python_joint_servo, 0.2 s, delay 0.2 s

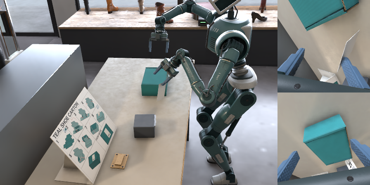R joints 106 55 -108 104 113 -60 -34, 473 -174 190, 9 44 -90, -97 23 2, 110. L joints 32 38 -34 134 25 -99 97, 460 184 165, 67 -3 -74, -53 68 -50, 80. Torso joints 390. Base. Camera 398 1821 1060, 10 -85 -52, -99 -8 -7
right.servo_j([1.849, 0.956, -1.892, 1.820, 1.969, -1.055, -0.590])
right.gripper.move(0.110)
left.servo_j([0.550, 0.665, -0.599, 2.332, 0.438, -1.729, 1.686])
left.gripper.move(0.080)
torso.move(0.390)
base.move(0.000, 0.000, 0.000)

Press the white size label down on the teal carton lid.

right.servo_j([1.849, 0.956, -1.892, 1.819, 1.970, -1.056, -0.590])
left.servo_j([0.506, 0.701, -0.580, 2.355, 0.440, -1.700, 1.687])
left.gripper.move(0.040)
